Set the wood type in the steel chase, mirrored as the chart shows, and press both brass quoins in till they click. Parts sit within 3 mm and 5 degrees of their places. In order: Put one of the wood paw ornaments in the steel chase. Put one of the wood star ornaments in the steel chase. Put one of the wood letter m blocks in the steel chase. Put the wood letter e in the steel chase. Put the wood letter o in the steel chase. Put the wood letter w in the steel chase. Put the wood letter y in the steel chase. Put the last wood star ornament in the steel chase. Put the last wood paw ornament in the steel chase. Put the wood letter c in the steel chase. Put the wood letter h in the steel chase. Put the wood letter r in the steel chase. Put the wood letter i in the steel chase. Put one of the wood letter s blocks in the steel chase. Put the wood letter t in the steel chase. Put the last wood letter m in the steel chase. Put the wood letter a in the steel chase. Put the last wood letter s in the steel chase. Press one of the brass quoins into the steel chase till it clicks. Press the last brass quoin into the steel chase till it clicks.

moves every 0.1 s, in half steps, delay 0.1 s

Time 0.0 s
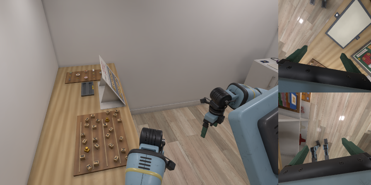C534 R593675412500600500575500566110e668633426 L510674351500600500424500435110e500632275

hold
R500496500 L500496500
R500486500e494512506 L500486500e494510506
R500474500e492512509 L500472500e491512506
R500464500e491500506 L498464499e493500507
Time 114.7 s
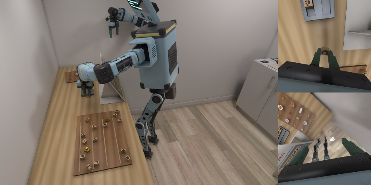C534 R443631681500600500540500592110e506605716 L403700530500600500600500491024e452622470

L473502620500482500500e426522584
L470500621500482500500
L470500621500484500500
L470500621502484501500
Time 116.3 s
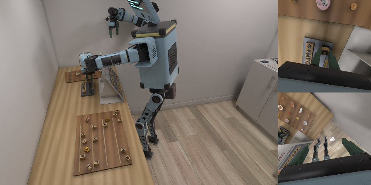C534 R443631681500600500540500592110e506605716 L393708597500600500597500523024e423634527

hold
L499504502
L499510502500498500500
L499514502
L500516500
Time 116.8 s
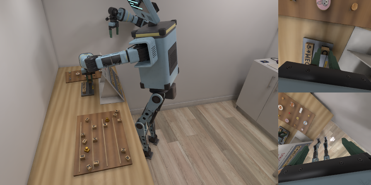C534 R443631681500600500540500592110e506605716 L393709597500600500597500524024e423634528

L500516500
L500514500
L499508502
L498502504
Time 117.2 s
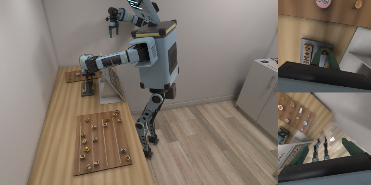C534 R443631681500600500540500592110e506605716 L393712597501600500597499524024e423636529

hold
hold
L500500500500500500500
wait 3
L500500500500500500512
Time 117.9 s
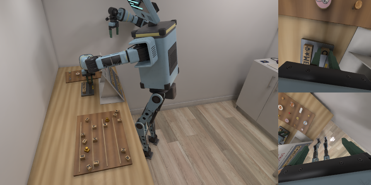C534 R443631681500600500540500592110e506605716 L393712597501600500597499524024e423636529

hold
hold
hold
hold
L499488502
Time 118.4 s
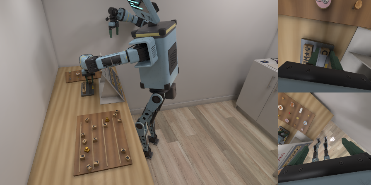C534 R443631681500600500540500592110e506605716 L393712597501600500597499524036e423636529

L499472502
L496458494
L495452482500502500500
L495462451
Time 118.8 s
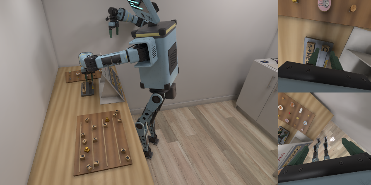C534 R443631681500600500540500592110e506605716 L392704596500600500597500523036e422632526

L494480415500504500500
L507494390500506500500
L520498381500508500500
L529500376498506499500
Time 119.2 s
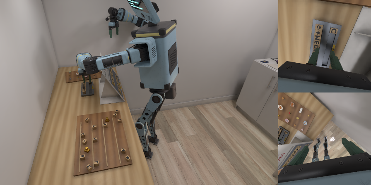C534 R443631681500600500540500592110e506605716 L394701574500600500598500519036e427629505

L531500377498506499500
L531500377501508498500
L530500374501506498500
L529500376498506499500
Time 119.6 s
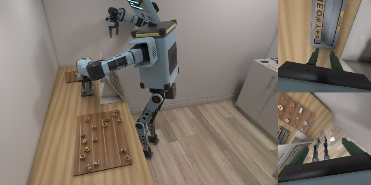C534 R443631681500600500540500592110e506605716 L400701546500600500599500514036e440626482

L530500379498508499500
L530500379500506500500
L533498376500506500500
L542500380499506497500
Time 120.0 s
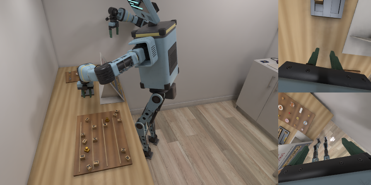C534 R443631681500600500540500592110e506605716 L407701519500600500600500509036e458620465

L551500385499506497500
L562500390500506500500e595472455
L568498395500508500500e601474462
L574498398500508500500e603472470
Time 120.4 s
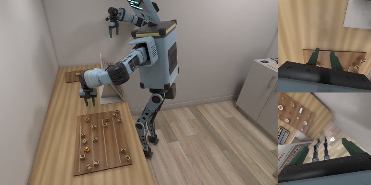C534 R443631681500600500540500592110e506605716 L419701494500600500600500503036e479614455

L576500399498506499500e599470479
L572498397500506500500e596470486
L573498395501506498500e592472493
L574500398500506500500e584474501
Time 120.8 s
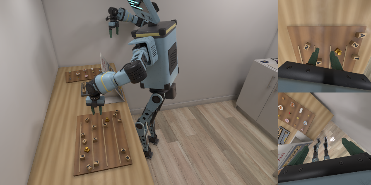C534 R443631681500600500540500592110e506605716 L436701471500600500600500499036e501608452

L574500398498506499500e578478504
L573498395498506499500e572482508
L574498398500508500500e565488509
L574500398501508498500e557494510
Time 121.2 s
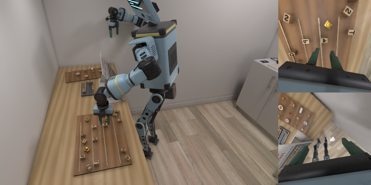C534 R443631681500600500540500592110e506605716 L450701450500600500600500494036e514604453

L572500397500506500500e548502510
L574502398500506500500e542510509
L574504398500508500500e534518508
L569512402498506499500e523524502
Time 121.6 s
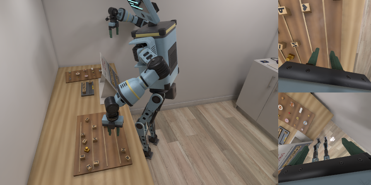C534 R443631681500600500540500592110e506605716 L466701427500600500599500489036e525604455

L564520413498506499500e512530499
L545518439e505528498
L525514467
L509508486498502499500
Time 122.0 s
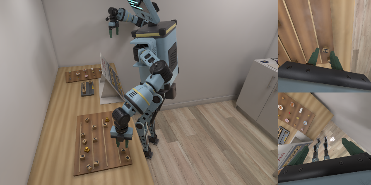C534 R443631681500600500540500592110e506605716 L478705411500600500599500486036e529611455

hold
hold
hold
L499510497
L497522496502498501500
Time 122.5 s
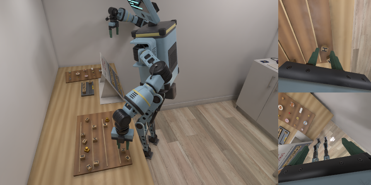C534 R443631681500600500540500592110e506605716 L479706410500600499599500485036e528612455

L499528497
L500526500
L499516502
L500508500
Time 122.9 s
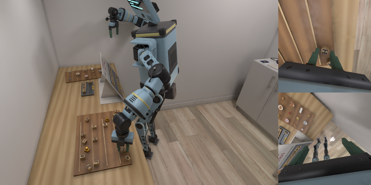C534 R443631681500600500540500592110e506605716 L478711409500600500599500486036e527615454

hold
hold
L500500500500500500482
hold
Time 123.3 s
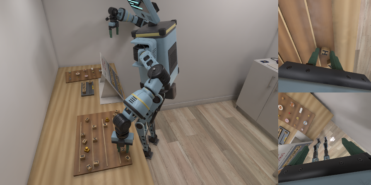C534 R443631681500600500540500592110e506605716 L478712409500600500599500486036e527616454

hold
hold
hold
hold
L500482500
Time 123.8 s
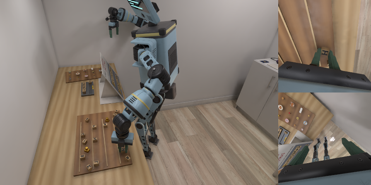C534 R443631681500600500540500592110e506605716 L478712409500600500599500486024e527616454

L499464502
L494450508
L486448520500498500500
L467464546e505470504
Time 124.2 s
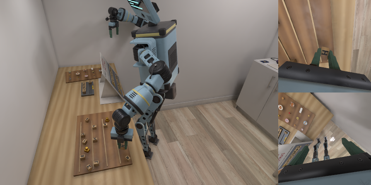C534 R443631681500600500540500592110e506605716 L477702411500600500599500486024e529609455

L448484570500496500500e493476501
L433494588500494500500e479478497
L428498598500494500500e470480494
L429500601500494500500e461486492
